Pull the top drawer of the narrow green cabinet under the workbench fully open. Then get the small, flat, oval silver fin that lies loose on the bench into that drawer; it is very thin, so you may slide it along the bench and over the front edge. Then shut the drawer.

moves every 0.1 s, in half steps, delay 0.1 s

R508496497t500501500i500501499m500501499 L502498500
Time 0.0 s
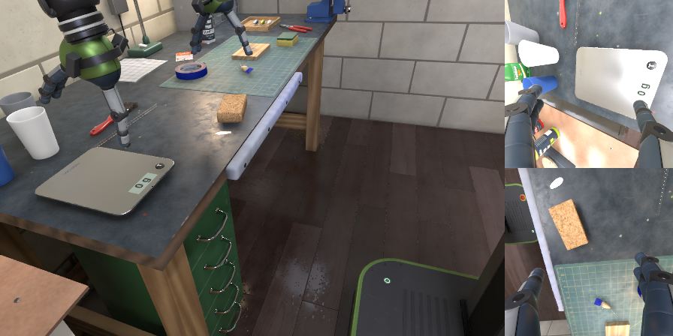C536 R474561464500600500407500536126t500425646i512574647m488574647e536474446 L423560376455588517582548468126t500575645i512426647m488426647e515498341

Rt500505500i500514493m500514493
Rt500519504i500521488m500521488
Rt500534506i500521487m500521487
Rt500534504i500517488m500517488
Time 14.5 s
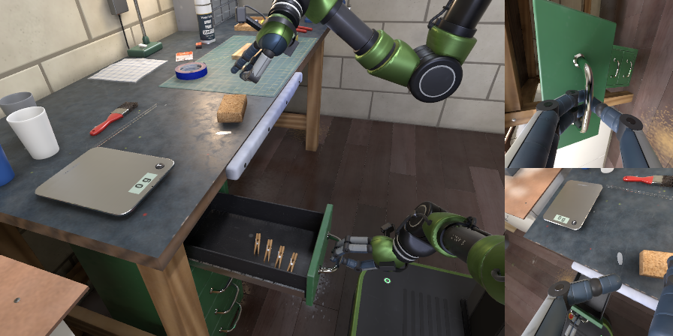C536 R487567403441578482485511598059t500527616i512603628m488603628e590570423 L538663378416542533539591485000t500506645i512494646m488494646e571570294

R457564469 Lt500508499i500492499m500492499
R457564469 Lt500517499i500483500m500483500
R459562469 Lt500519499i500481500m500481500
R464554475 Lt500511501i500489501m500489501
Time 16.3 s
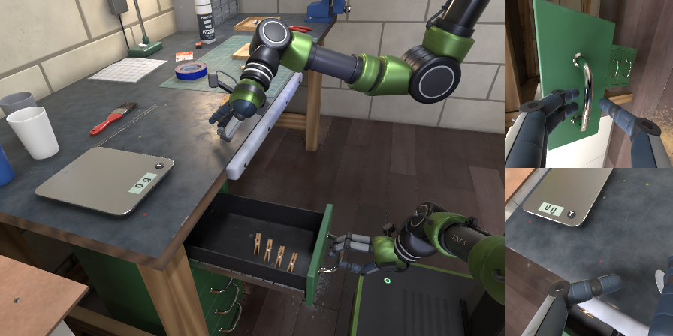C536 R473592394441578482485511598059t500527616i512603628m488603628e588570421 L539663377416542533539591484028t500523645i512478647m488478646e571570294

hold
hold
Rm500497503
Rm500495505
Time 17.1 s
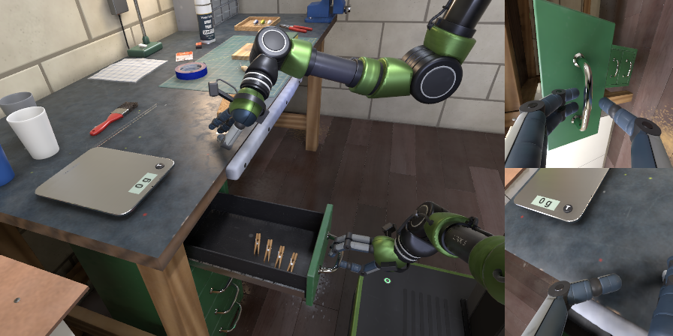C536 R473594394440578484485509598060t500527616i512603628m488604628e588570421 L539663377416542533539591485025t500522645i512479647m488480647e571570294

R500502486 L531498488i500502499
R499500480m500497502 L536494485t500490497i500508498m500508498
R498500468m500496504 L529480488t500484494i500515495m500515495
R494500458m500494505 L515466492t500485494i500515495m500515494
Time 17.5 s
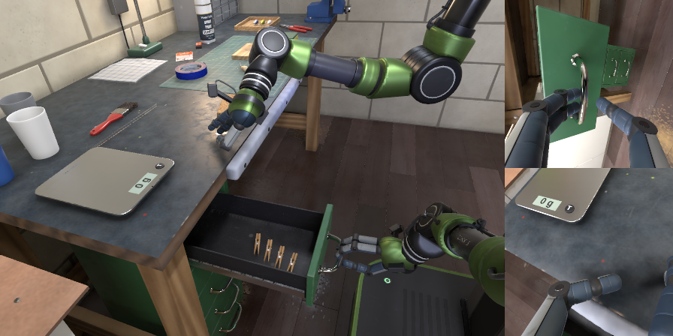C536 R472594392440578483485509598060t500527616i512603628m488605627e587569420 L544662375416542533539591485015t500515644i512483646m488483647e567570293

R491502453496500501500m500494507 L501442494500498500500t500506503i500496501m500497501
R491502451m500491509 L493422491500496500500
R491502451m500492508 L488408487500492500500
R493500448m500490509 L480404485500490502500
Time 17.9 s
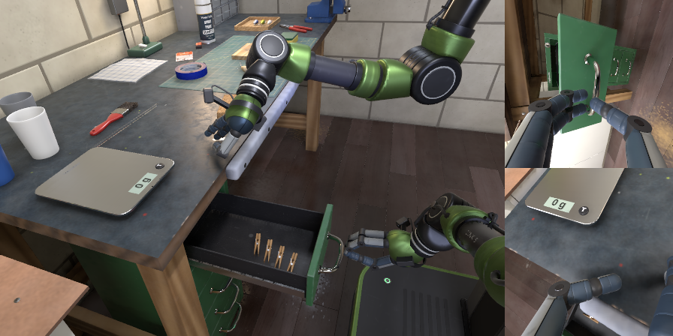C536 R471594385440578483485509598061t500527616i512603628m488606626e585569418 L544652374415543532540590485012t500515645i512486645m488486646e566568286

R493500448m500488511 L465408483500490502500
R493502448m500491508 L449416481500488502500
R493504447m500499501 L429436483500488502500m500499500
R493504447m500504496 L414454488500486502500
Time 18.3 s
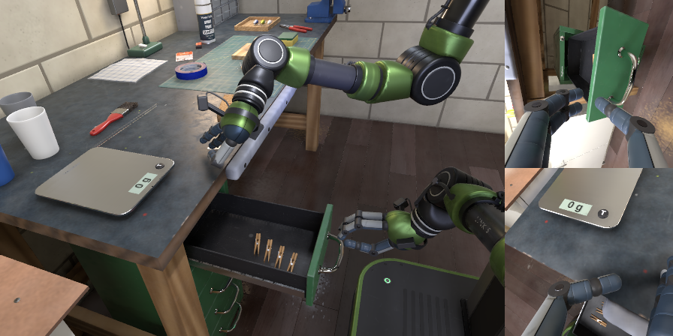C536 R469594376440578484485509598059t500527616i512603628m488602629e583568415 L538637371414543527541590487017t500518646i512483646m488484646e571565278

R493504447m500504496 L404472491500488502500
R493502448 L402482493500488502500
R493500450 L415488496500490502500
R491498451 L431490495500492502500
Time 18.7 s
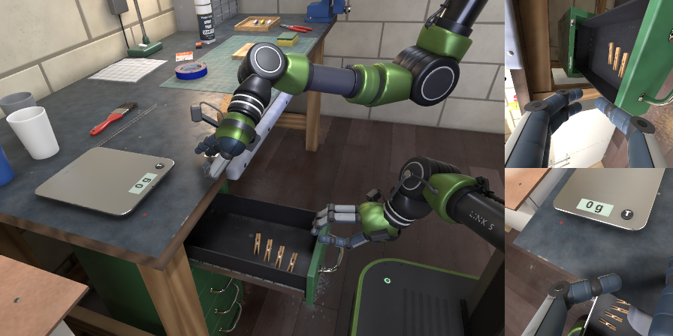C536 R467594367440578483485510598062t500527616i512603628m488608624e580567413 L521632369412543520542590491017t500518646i512483646m488483646e585565281

R492498455 L457494498
R494500456 L476496499
R501500462
R507498465
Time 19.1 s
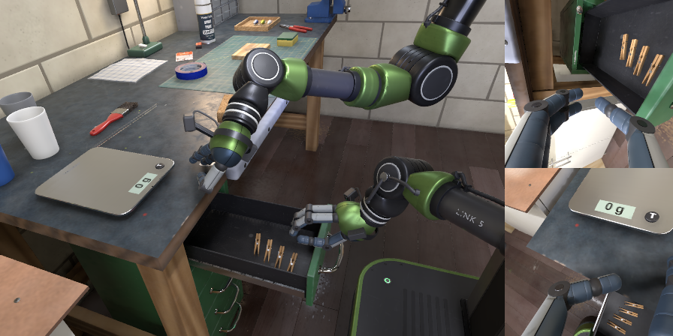C536 R466594360440578483485510598062t500527616i512603628m488608623e578566410 L513631368411542518542591492017t500518646i512483646m488483646e588566284

R517500474
R522500481
R526500486
R527498488
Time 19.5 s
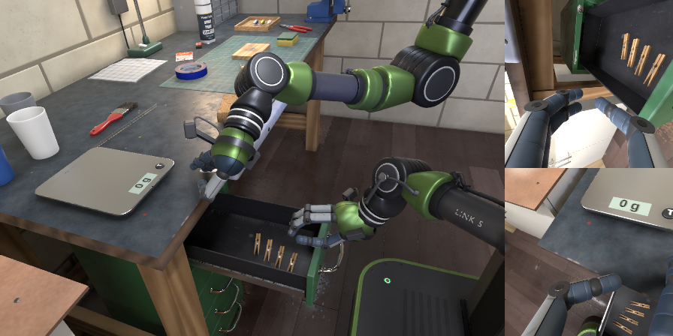C536 R468594355440578483485510598062t500527616i512603628m488608623e580566409 L513631368411542518541591492017t500518646i512483646m488483646e588566284

R525500491
R521500493
hold
R508500499
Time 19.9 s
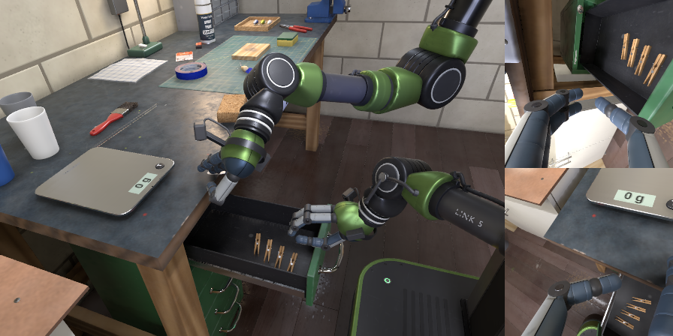C536 R472594353440578483485510598062t500527616i512603628m488608624e583567409 L513631368411542518541591492017t500518646i512483646m488483646e588566284

hold
R504500499
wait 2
R502498498
R501496496
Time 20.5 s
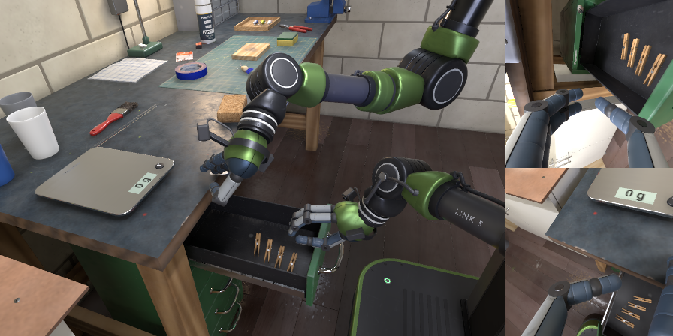C536 R472594353440578483485510598062t500527616i512603628m488608624e583567409 L513631368411542518541591492017t500518646i512483646m488483646e588566284

R501490496
R502482498
R502468500m500499501
R503456504
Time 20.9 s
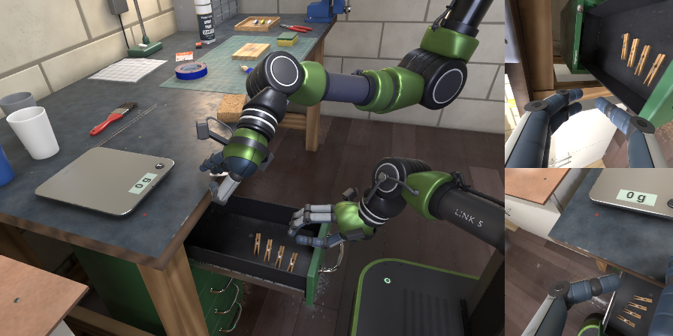C536 R472592352440578482485511598061t500527616i512603628m488606626e582567409 L513631368411542518541591492017t500518646i512483646m488483646e588566284

R504442514m500499501
R508434531m500498502 L500496502
R508436561 L492482503499496496500
R509444592 L481462507499494492500
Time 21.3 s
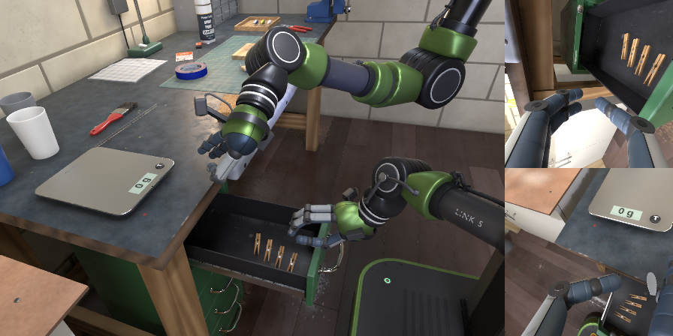C536 R473582357440578482485511598060t500527616i512603628m488604628e582567410 L513630368411543518542590492017t500518646i512483646m488483646e589566284

R506458616 L467438513498492486500
R505468626 L456422516498490484500
R505476628 L450410517498488482500
R505478628 L448408515497486480500
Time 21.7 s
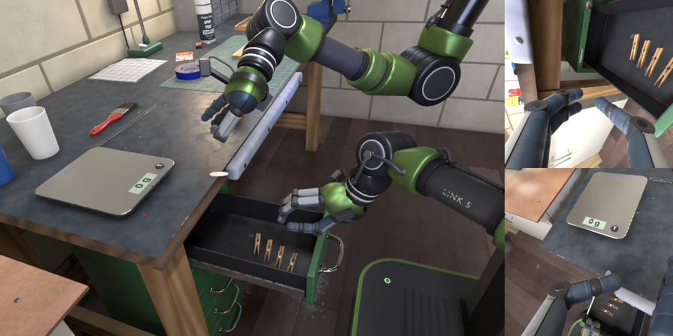C536 R474575378440578482485511598059t500527616i512603628m488603628e583568416 L506618370415551512550586494017t500518646i512483646m488483646e590568292

R504478629 L448406515497486480500
R504478629 L446410516497486480500
R504478629 L444420516498488482500
R503478627 L442434518498490486500
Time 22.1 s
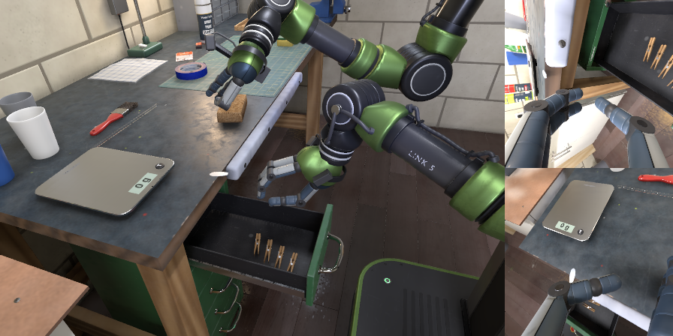C536 R474572400440578482484511598059t500527616i512603628m488603628e582568423 L496603373421561505561579497017t500518646i512483646m488483646e584572305

R504480617 L442452518498492488500
R503484598 L444468518499492490500
R503488566 L452478515
R503492536 L463486511499496496500
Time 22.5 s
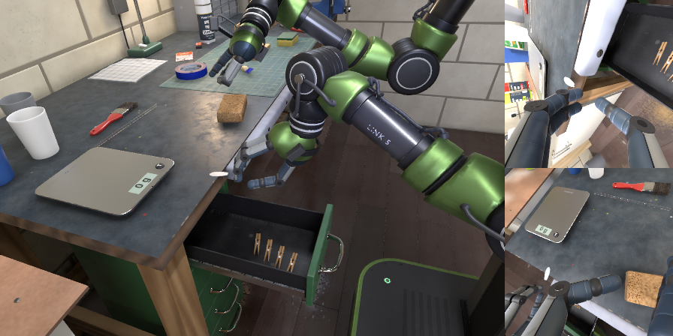C536 R474569418440578482485511598059t500527616i512603628m488603628e580567428 L486597376425566501566575499017t500518646i512483646m488483646e575573317

L477490507
L488494504500498498500
hold
hold
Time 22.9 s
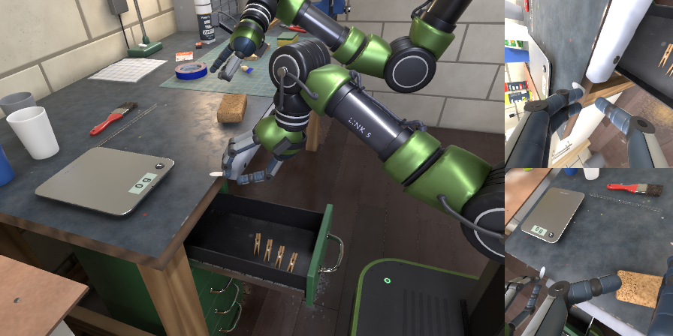C536 R474569420440578482485511598059t500527616i512603628m488603628e580567429 L483595377426567500567574500017t500518646i512483646m488483646e572573320

hold
L496500503
L490500503
L483500506
L477500507
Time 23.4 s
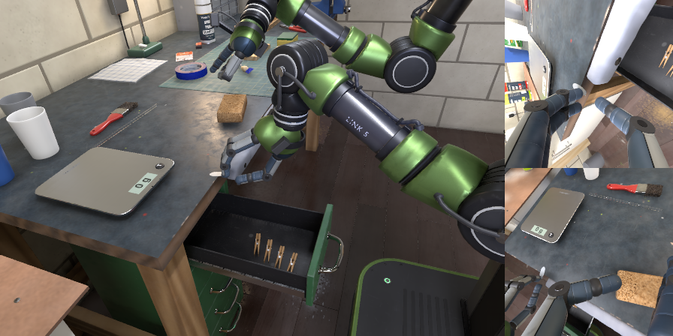C536 R474569420440578482485511598059t500527616i512603628m488603628e580566429 L482596377426567500567574500017t500518646i512483646m488483646e570573321

L475500509
L475500509
L479500509
L483498506
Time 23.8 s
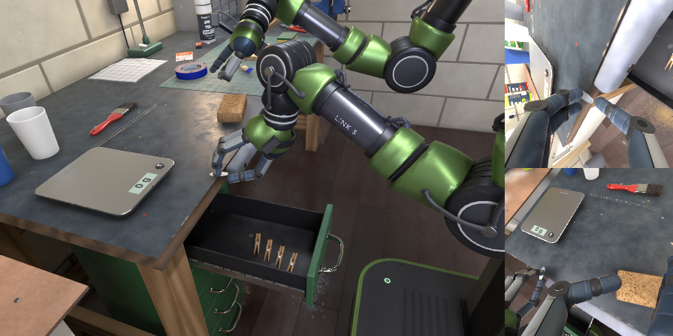C536 R474569420440578482485511598059t500527616i512603628m488603628e580566429 L478596379426567500567574500017t500518646i512483646m488483646e567573324

L490498503
L496500501
L500500500
hold
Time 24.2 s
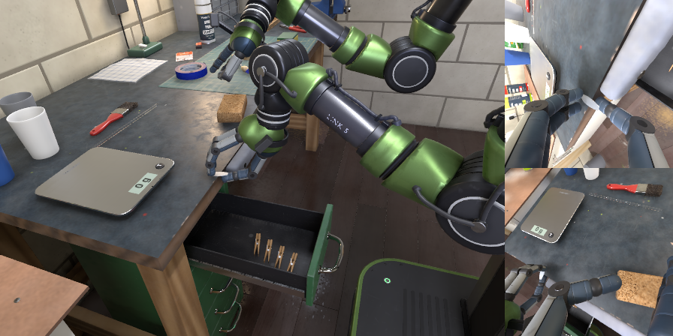C536 R474569420440578482485511598059t500527616i512603628m488603628e580567429 L476596380426567500567574500017t500518646i512483646m488483646e566573325

hold
L502496500t500495500i500504501m500505500
L502494500
L504492499t500495500i500504500
L506494499t500500499i500506499m500505500
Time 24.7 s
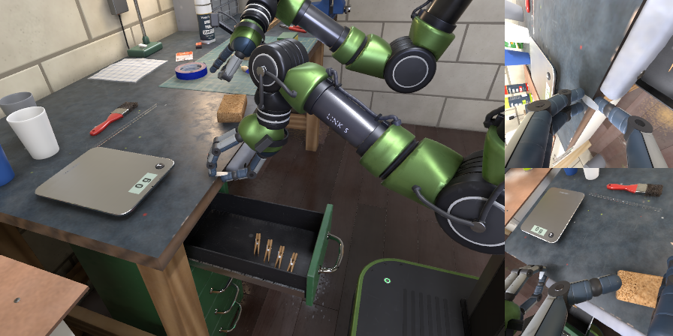C536 R474569420440578482485511598059t500527616i512603628m488603628e580567429 L476595380426567500567574500011t500515646i512486647m488487646e566573325

L506496499i500506500m500505500
L506500499i500505500m500505500
L506500499t500501500i500505500m500505500
Li500503500m500502500
